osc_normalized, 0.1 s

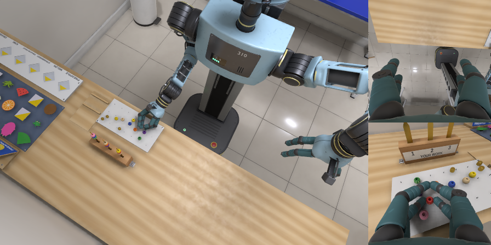R 422 -237 28, 80 -27 -54, -32 -95 0, 0, tips 19 -5 131, 19 7 131, -19 15 132, -19 -14 131. L 404 342 455, 0 0 -100, 0 -100 0, 112, tips 19 66 131, 19 -66 131, -19 -66 131, -19 66 131. Base. Camera 716 68 1078, -36 -12 -93, -47 88 6

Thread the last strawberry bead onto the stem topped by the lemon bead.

[0.003, 0.001, 0.044, 0.000, 0.000, 0.000, 1.00, 0.000, 0.000, 0.000, 0.000, 0.000, 0.000, 0.000, 0.000, 0.000, 0.000, 0.000, 0.000, 0.000, 0.000, 0.000, 0.000, 0.000, 0.000, -1.00, 0.000, 0.000, 0.000, 0.000, 0.000, 0.000, 0.000, 0.000, 0.000, 0.000, 0.000, 0.000, 0.000, 0.000, 0.000]
